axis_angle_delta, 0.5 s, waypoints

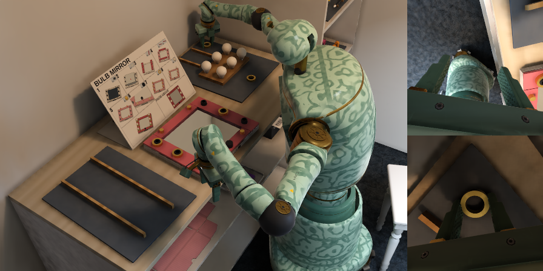R 506 -720 801, 8 -14 -99, -88 -47 0, 37. L 425 315 929, 1 0 -100, 49 -87 1, 72. Base. Camera 322 1254 2029, 9 -73 -68, -100 -7 -5

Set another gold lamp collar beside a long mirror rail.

right position: -0.1 0.1 3.6; rotation: 0.38 -0.87 -0.32 0.1; gripper: 0.0
left position: 0.0 0.0 0.0
base: 0.0 0.0 0.0
